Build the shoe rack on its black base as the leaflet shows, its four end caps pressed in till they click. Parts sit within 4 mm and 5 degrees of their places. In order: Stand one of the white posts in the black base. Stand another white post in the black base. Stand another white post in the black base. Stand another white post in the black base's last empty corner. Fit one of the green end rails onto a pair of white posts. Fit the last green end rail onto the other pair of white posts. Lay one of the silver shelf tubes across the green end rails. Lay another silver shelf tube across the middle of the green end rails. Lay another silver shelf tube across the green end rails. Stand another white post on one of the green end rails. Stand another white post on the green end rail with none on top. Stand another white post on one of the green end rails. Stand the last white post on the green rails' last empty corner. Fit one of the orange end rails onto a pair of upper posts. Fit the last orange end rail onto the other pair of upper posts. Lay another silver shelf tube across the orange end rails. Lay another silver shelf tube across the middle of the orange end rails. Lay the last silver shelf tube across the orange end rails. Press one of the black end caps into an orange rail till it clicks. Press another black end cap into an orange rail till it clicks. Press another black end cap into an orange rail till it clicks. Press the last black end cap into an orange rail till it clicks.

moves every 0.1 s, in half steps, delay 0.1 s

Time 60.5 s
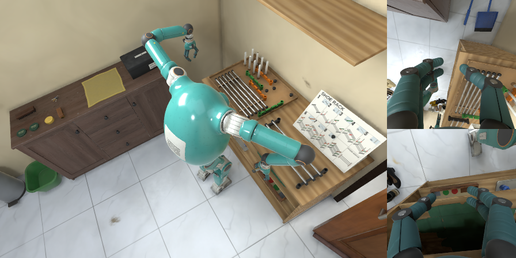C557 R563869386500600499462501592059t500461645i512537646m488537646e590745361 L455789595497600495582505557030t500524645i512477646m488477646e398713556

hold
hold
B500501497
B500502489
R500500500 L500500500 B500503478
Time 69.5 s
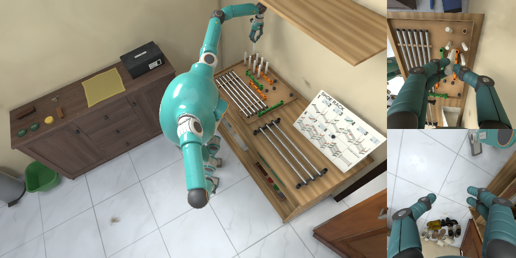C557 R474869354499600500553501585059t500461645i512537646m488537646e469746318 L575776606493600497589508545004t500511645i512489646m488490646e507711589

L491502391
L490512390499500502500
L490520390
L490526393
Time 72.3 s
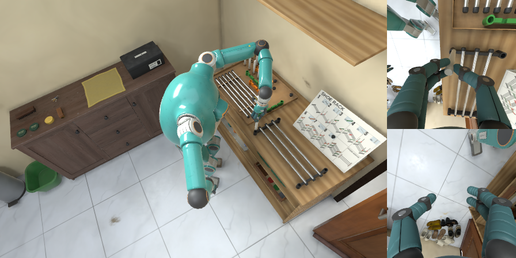C557 R474869354499600500553501585059t500461645i512537646m488537646e469746318 L558804453492600497589508544004t500511645i512490646m488490646e567730528

hold
hold
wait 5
L498502499
L497506497
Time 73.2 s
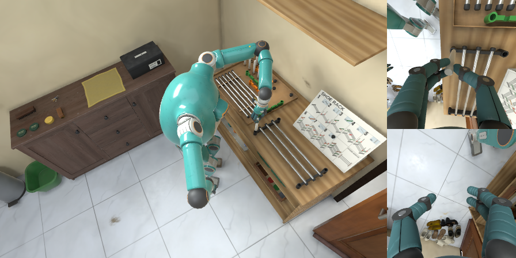C557 R474869354499600500553501585059t500461645i512537646m488537646e469746318 L558804452493600497589508544004t500511645i512490646m488490646e567730527

L497508497
L498508499
L498506499
L500508500t500486494m500512495
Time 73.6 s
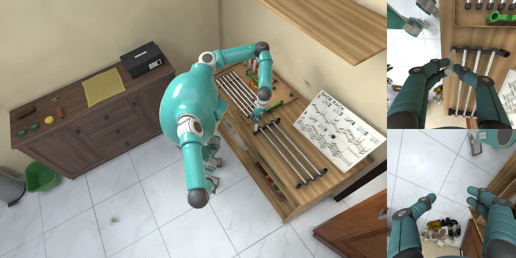C557 R474869354499600500553501585059t500461645i512537646m488537646e469746318 L558806452493600497589508544004t500511645i512490646m488490646e567731527

L500510500
L500512500
L500512500
L500512500
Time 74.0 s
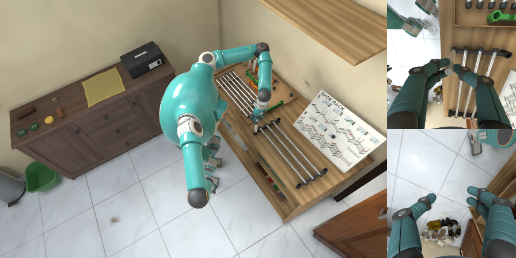C557 R474869354499600500553501585059t500461645i512537646m488537646e469746318 L557808452493600497590508544004t500511645i512490646m488490646e567732526

L500512500
L500512500
L500510500
L500506500
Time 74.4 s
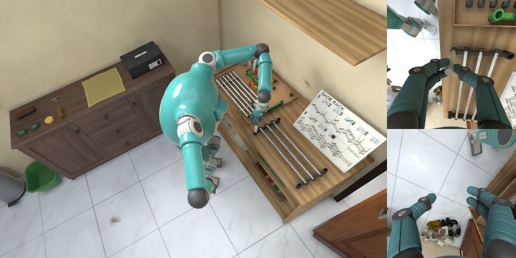C557 R474869354499600500553501585059t500461645i512537646m488537646e469746318 L557811452493600497590508544004t500511645i512490646m488490646e567734526

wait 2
Lt500491496i500507497m500507497
Lt500499500i500501500m500501500
Lt500501500i500499500m500499500
Lt500503500i500498500m500498500
L500504500t500503500i500496500m500496500
Lt500507500i500493500m500493500
Lt500507500i500492500m500492500
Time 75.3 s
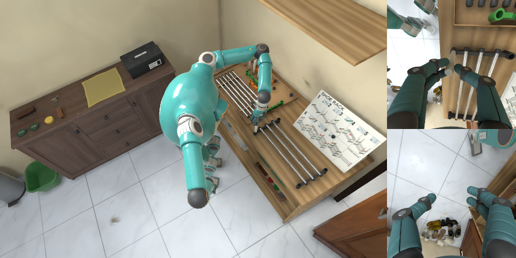C557 R474869354499600500553501585059t500461645i512537646m488537646e469746318 L557811452493600497589508544010t500514645i512487646m488487646e567734526

Lt500505500i500496500m500495500
hold
hold
L500490500t500504500i500496500m500496500
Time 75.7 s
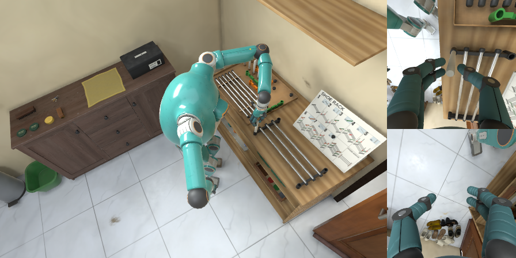C557 R474869354499600500553501585059t500461645i512537646m488537646e469746318 L557811452493600497589508544022t500520645i512481646m488481646e567735526

L500470500
L503454503
L505452509
L508456525
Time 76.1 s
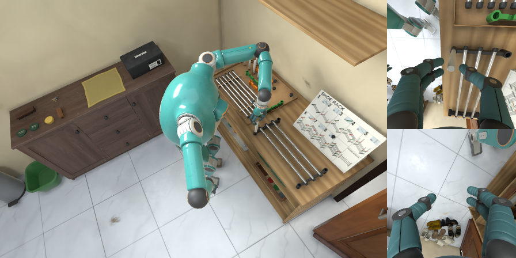C557 R474869354499600500553501585059t500461645i512537646m488537646e469746318 L558806452493600497589508544029t500524645i512478646m488477646e567731527

L516462552
L524468577
L530478595
L531486604
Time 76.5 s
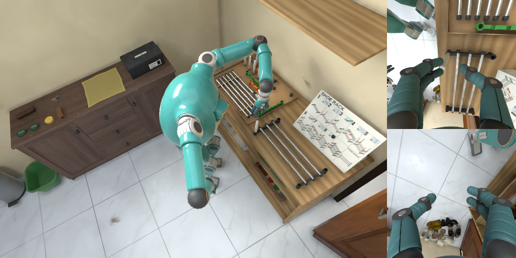C557 R474869354499600500553501585059t500461645i512537646m488537646e469746318 L561797462493600497589508544030t500524645i512477646m488477646e564726538

L533492608e453480591
L534496606
L532502605
L532506605
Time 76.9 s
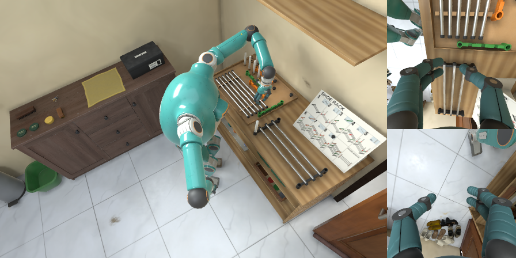C557 R474869354499600500553501585059t500461645i512537646m488537646e469746318 L568795485493600496589508544030t500524645i512477646m488477646e554722558

L532508605
L532510605
L532512605
L532512605
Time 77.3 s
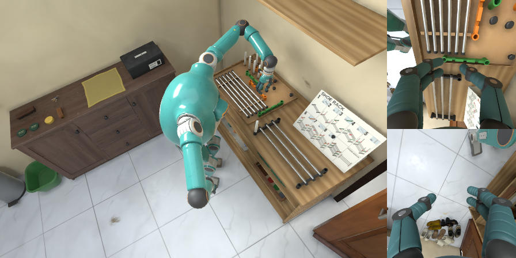C557 R474869354499600500553501585059t500461645i512537646m488537646e469746318 L575797507493600496590508544030t500524645i512477646m488477646e542721572

L532510605
L532510605
L532508605e468488520
L532508605502498501500
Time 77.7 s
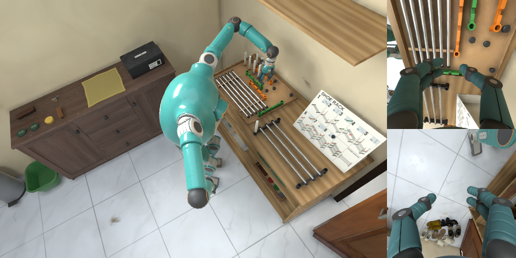C557 R474869354499600500553501585059t500461645i512537646m488537646e469746318 L582799530493600496589508544030t500524645i512477646m488477646e532720580

L532504605
L531504606
L531504606
L532506605
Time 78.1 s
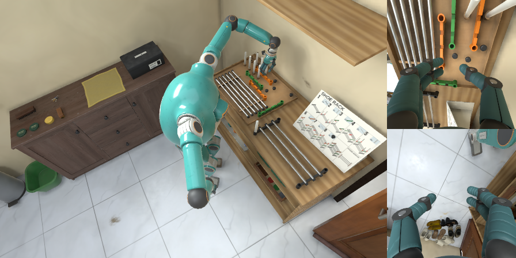C557 R474869354499600500553501585059t500461645i512537646m488537646e469746318 L589800553492600496589509545030t500524645i512477646m488477646e528719583

L531508604
L529512602
L524516596
L519518581
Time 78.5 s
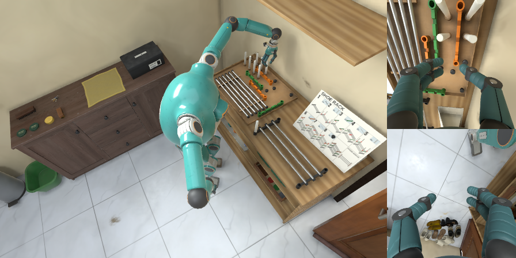C557 R474869354499600500553501585059t500461645i512537646m488537646e469746318 L595802575492600496589509545030t500524645i512477646m488477646e529722583

L511516556
L506512534
L501506514
hold
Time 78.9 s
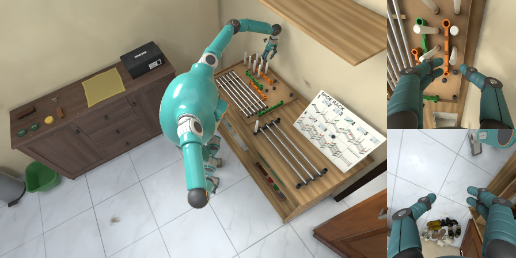C557 R474869354499600500553501585059t500461645i512537646m488537646e469746318 L598806588492600496589509545030t500524645i512477646m488477646e531726582

L500500500
hold
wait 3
L501512498t500495500i500504500m500504500
L503526500
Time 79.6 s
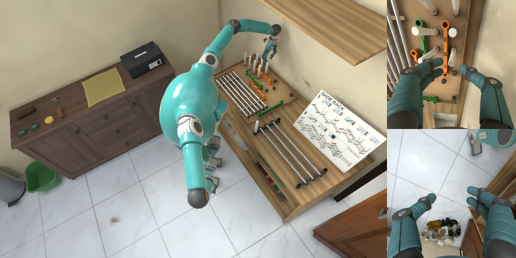C557 R474869354499600500553501585059t500461645i512537646m488537646e469746318 L598806589492600497589508545030t500524645i512477646m488477646e531726582

L501534498m500504500
L500534500t500499500i500501500m500501500
L500528500t500494498i500504499m500505499
L500522500t500498499i500501500m500501500
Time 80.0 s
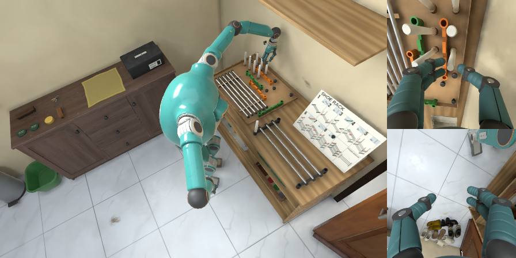C557 R474869354499600500553501585059t500461645i512537646m488537646e469746318 L598812588492600497589509545022t500519645i512481646m488481646e533729581

L500512500t500492497i500506498m500506498
L500504500t500502501i500500501m500500501
Lt500498500i500502500m500503500
Lt500501502i500500501m500500501
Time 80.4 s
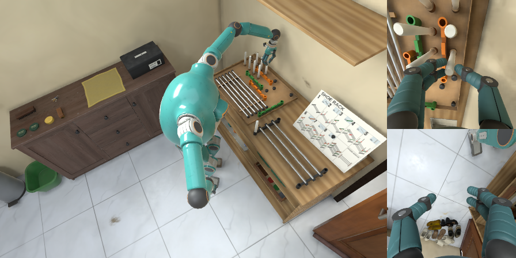C557 R474869354499600500553501585059t500461645i512537646m488537646e469746318 L598815588492600497589508545014t500515644i512484646m488484646e533730581

Lt500498501i500504500m500504500
Lt500498501i500503501
Lt500496500i500504500m500504500
Lt500496500i500504500m500504500
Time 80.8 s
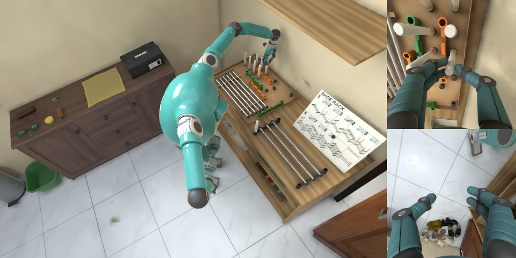C557 R474869354499600500553501585059t500461645i512537646m488537646e469746318 L598815588492600497589508545010t500514645i512486646m488487646e533730581

Lt500501500i500505500m500504500
Lt500496498i500503499m500502499
Lt500490495i500507497m500506497
Lt500483492i500510495m500510495
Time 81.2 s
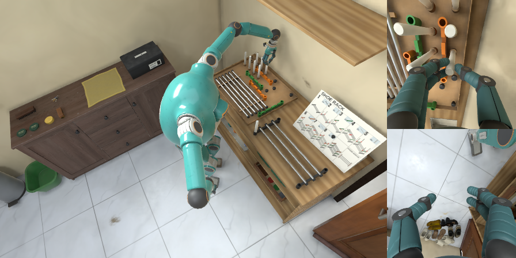C557 R474869354499600500553501585059t500461645i512537646m488537646e469746318 L598815588492600497589508545007t500513645i512488647m488489646e533730581

Lt500484492i500511495m500511495
Lt500485493i500511495
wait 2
L500480500e498484499
L501458498
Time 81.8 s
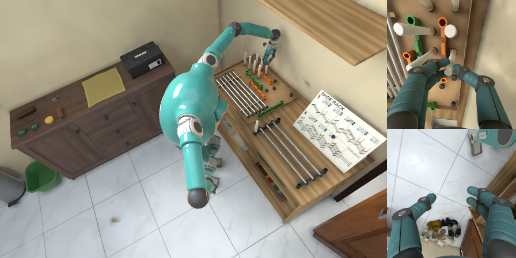C557 R474869354499600500553501585059t500461645i512537646m488537646e469746318 L598815588492600497589509545004t500510644i512489646m488490646e533730581

L501448493
L499456479499500502500
L501456454
L502462426
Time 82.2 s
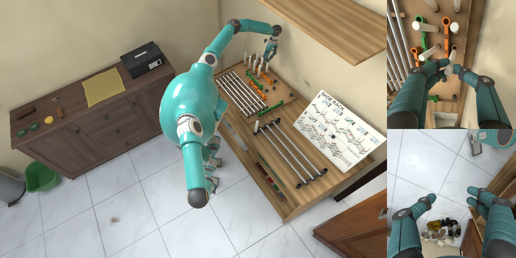C557 R474869354499600500553501585059t500461645i512537646m488537646e469746318 L598805585492600496589509545004t500510644i512489646m488490646e532725581

L503472406
L502480398
L502488395
L502492395
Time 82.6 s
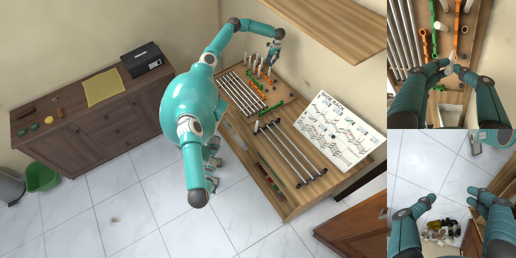C557 R474869354499600500553501585059t500461645i512537646m488537646e469746318 L599799565492600497589509545004t500510644i512489646m488490646e532722581

L501498392
L501502392
L501504392e537504471
L500504393e538500467
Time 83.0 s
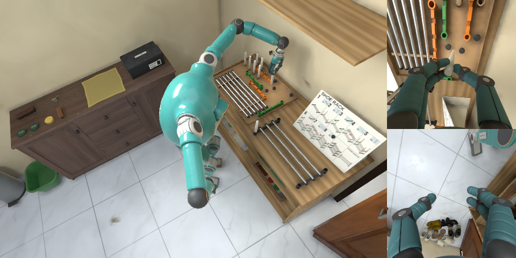C557 R474869354499600500553501585059t500461645i512537646m488537646e469746318 L599799542492600497589509545004t500510644i512489646m488490646e537723577

L500506393
L503504393
L502506395
L502504395
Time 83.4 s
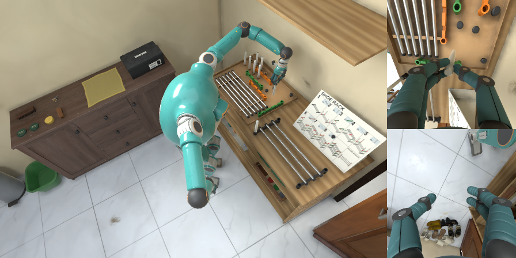C557 R474869354499600500553501585059t500461645i512537646m488537646e469746318 L599800519492600497589509545004t500510644i512489646m488490646e546724569

L503504393498500499500
L503504393
L503504393
L502506395e540506427
